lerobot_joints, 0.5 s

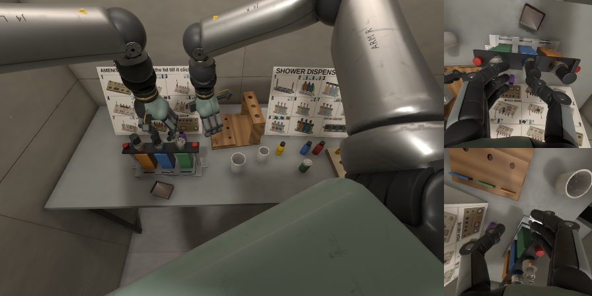R joints 114 28 -125 99 -65 18 -27, 548 -179 167, -1 0 -100, -100 -8 1, 45, tips 0 -32 145, 23 30 146, 0 30 146, -23 30 147. L joints 114 4 -113 86 -71 25 58, 540 -17 224, 1 1 -100, 40 92 1, 28, tips 0 23 144, 23 -23 147, 0 -23 147, -23 -23 147. Torso joints 751. Base. Head -26 55. Camera 119 -33 667, 52 -25 -82, -43 -90 0
{"right_j1.pos": 114.3, "right_j2.pos": 28.5, "right_j3.pos": -124.5, "right_j4.pos": 98.7, "right_j5.pos": -64.9, "right_j6.pos": 17.9, "right_j7.pos": -26.8, "right_grip.pos": 35, "right_thumb_x.pos": 0.0, "right_thumb_y.pos": -32.2, "right_thumb_z.pos": 144.5, "right_index_x.pos": 23.0, "right_index_y.pos": 30.1, "right_index_z.pos": 146.4, "right_middle_x.pos": 0.0, "right_middle_y.pos": 30.2, "right_middle_z.pos": 146.4, "right_ring_x.pos": -23.0, "right_ring_y.pos": 30.3, "right_ring_z.pos": 146.7, "left_j1.pos": 114.1, "left_j2.pos": 3.8, "left_j3.pos": -112.6, "left_j4.pos": 85.7, "left_j5.pos": -71.1, "left_j6.pos": 24.6, "left_j7.pos": 57.7, "left_grip.pos": 22, "left_thumb_x.pos": 0.0, "left_thumb_y.pos": 22.8, "left_thumb_z.pos": 144.1, "left_index_x.pos": 23.0, "left_index_y.pos": -23.1, "left_index_z.pos": 146.9, "left_middle_x.pos": 0.0, "left_middle_y.pos": -22.7, "left_middle_z.pos": 146.9, "left_ring_x.pos": -23.0, "left_ring_y.pos": -22.9, "left_ring_z.pos": 146.8, "t1.pos": 751.0, "forward.pos": 0.0, "left.pos": 0.0, "turn_left.pos": 0.0, "pan.pos": -25.6, "tilt.pos": 55.0}

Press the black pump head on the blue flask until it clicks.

{"right_j1.pos": 115.4, "right_j2.pos": 29.3, "right_j3.pos": -124.5, "right_j4.pos": 99.0, "right_j5.pos": -65.6, "right_j6.pos": 18.6, "right_j7.pos": -27.5, "right_grip.pos": 35, "right_thumb_x.pos": 0.0, "right_thumb_y.pos": -31.8, "right_thumb_z.pos": 144.5, "right_index_x.pos": 23.0, "right_index_y.pos": 30.0, "right_index_z.pos": 146.4, "right_middle_x.pos": 0.0, "right_middle_y.pos": 30.3, "right_middle_z.pos": 146.4, "right_ring_x.pos": -23.0, "right_ring_y.pos": 30.7, "right_ring_z.pos": 146.2, "left_j1.pos": 114.5, "left_j2.pos": 4.3, "left_j3.pos": -112.2, "left_j4.pos": 85.8, "left_j5.pos": -71.6, "left_j6.pos": 25.4, "left_j7.pos": 57.3, "left_grip.pos": 30, "left_thumb_x.pos": 0.0, "left_thumb_y.pos": 32.8, "left_thumb_z.pos": 147.5, "left_index_x.pos": 23.0, "left_index_y.pos": -22.9, "left_index_z.pos": 147.1, "left_middle_x.pos": 0.0, "left_middle_y.pos": -23.4, "left_middle_z.pos": 147.1, "left_ring_x.pos": -23.0, "left_ring_y.pos": -22.5, "left_ring_z.pos": 147.2, "t1.pos": 750.5, "forward.pos": 0.0, "left.pos": 0.1, "turn_left.pos": 0.0, "pan.pos": -25.5, "tilt.pos": 55.0}
